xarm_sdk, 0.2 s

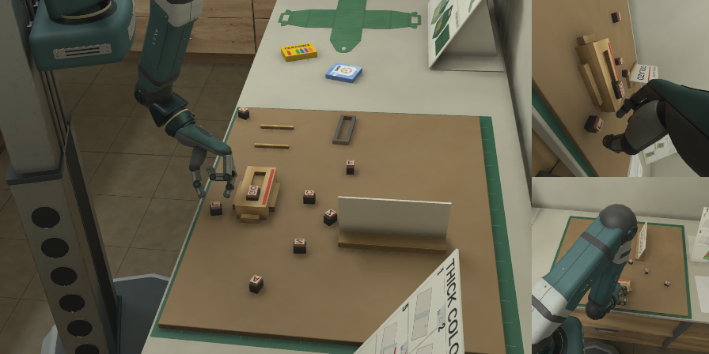R 280 -284 67, -9 -57 -82, 96 -25 7, 21, tips 15 22 124, 15 73 126, 7 43 74. Base. Camera 282 -1461 960, 7 80 -59, 99 -13 -6
arm.set_servo_cartesian([279.9, -284.3, 67.4, 175.2, 34.8, 72.5])
arm.set_gripper_position(187)
arm.move_thumb(14.9, 21.7, 124.5)
arm.move_index(15.4, 72.5, 125.8)
arm.move_middle(6.6, 43.2, 74.2)
base.move(0.0, 0.0, 0.0)

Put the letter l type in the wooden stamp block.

arm.set_servo_cartesian([280.4, -284.0, 63.0, 179.4, 39.1, 80.0])
arm.set_gripper_position(192)
arm.move_thumb(15.0, 21.0, 124.5)
arm.move_index(15.4, 72.6, 125.8)
arm.move_middle(6.6, 43.2, 74.3)
